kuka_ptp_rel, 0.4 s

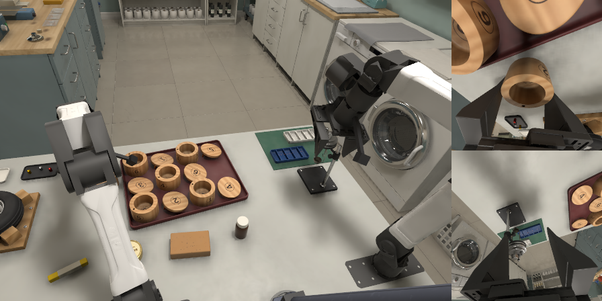R joints 20 -8 91 81 92 28, 289 -202 209, 28 6 -96, 12 99 9, 75. L joints -15 39 74 60 97 47, 482 407 22, 8 16 -98, -89 46 0, 75. Camera -159 224 690, 71 -22 -67, -24 -97 6

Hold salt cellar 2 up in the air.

L: PTP_REL {A1 0.90, A2 -1.30, A3 3.19, A4 -1.98, A5 0.22, A6 0.91}
